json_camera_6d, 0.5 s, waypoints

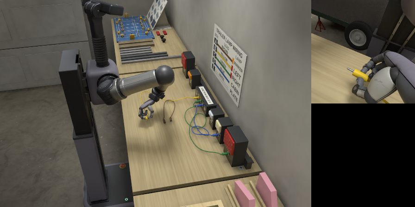R -52 90 1549, 8 100 5, -99 9 -6, 1, tips 14 28 89, 16 47 91, 5 37 57, -9 34 52. Base. Camera 1845, -4 -81 -59
{"arm": {"position": [-0.052, 0.090, 1.549], "rotation": [0.061, 0.048, -0.997, -0.995, 0.086, -0.057], "gripper": 0.001, "thumb": [0.014, 0.028, 0.089], "index": [0.016, 0.047, 0.091], "middle": [0.005, 0.037, 0.057], "ring": [-0.009, 0.034, 0.052]}, "base": [0.000, 0.000, 0.000]}

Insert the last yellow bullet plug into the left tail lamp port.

{"arm": {"position": [-0.052, 0.086, 1.546], "rotation": [0.062, 0.045, -0.997, -0.995, 0.084, -0.058], "gripper": 0.000, "thumb": [0.016, 0.039, 0.084], "index": [0.018, 0.037, 0.085], "middle": [0.005, 0.037, 0.053], "ring": [-0.009, 0.034, 0.050]}, "base": [0.000, 0.000, 0.000]}
